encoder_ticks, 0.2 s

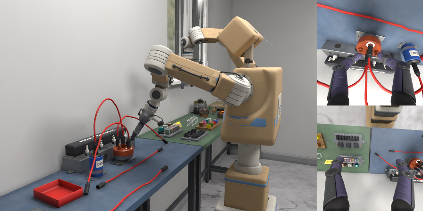R joints 152 7 -126 85 -73 62 67, 374 -165 341, 0 0 -100, 0 100 0, 126, tips 0 -74 146, 0 74 147. L joints 119 28 -121 115 -64 -16 98, 482 237 130, 51 5 -86, -23 97 -9, 37, tips 0 26 145, 0 -27 146. Torso joints 502. Base. Camera -181 1325 465, 44 -89 -15, -90 -44 0
3780,2126,610,3021,1213,2751,2814,126,0,-74,146,0,74,147,3397,2368,675,3354,1318,1861,3167,37,0,26,145,0,-27,146,502,0,0,2048

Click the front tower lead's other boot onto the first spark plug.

3778,2127,611,3021,1214,2748,2815,126,0,-74,146,0,74,147,3434,2364,678,3452,1286,1861,3264,38,0,27,145,0,-27,146,503,0,0,2048
